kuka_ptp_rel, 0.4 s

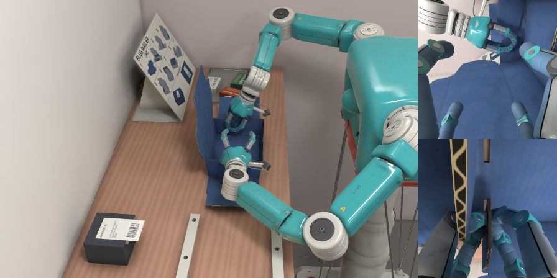R joints 84 48 -88 109 62 -70 41, 500 -148 927, 42 1 -91, 64 71 30, 0, tips 0 -7 122, 9 0 122, 0 7 122, -9 0 122. L joints 43 46 -46 93 142 -46 -42, 467 69 1014, 1 -100 -8, -64 6 -76, 90, tips 0 51 123, 52 0 123, 0 -52 123, -52 0 123. Torso joints 461. Base. Camera 411 1330 1928, 9 -81 -58, -100 -8 -4

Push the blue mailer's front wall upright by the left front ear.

R: PTP_REL {A1 0.05, A2 -0.01, A3 0.03, A4 -0.08, A5 0.10, A6 -0.01, A7 -0.09}
R: GRIP(0.0)
L: PTP_REL {A1 -0.55, A2 -1.61, A3 0.21, A4 -2.13, A5 -0.51, A6 -1.03, A7 0.46}
L: GRIP(93.9)
L: SET_thumb({thumb_x 0.0, thumb_y 1.0, thumb_z -0.6})
